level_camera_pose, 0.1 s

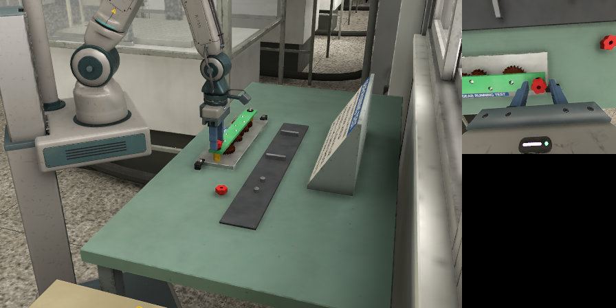R -43 563 1254, -1 100 0, -29 0 -96, 43. Base. Camera 632, 0 43 90, 100 0 0
R489641564499600500471500404043 B500500500

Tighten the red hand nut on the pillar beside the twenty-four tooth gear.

R489641563499600500519501402043
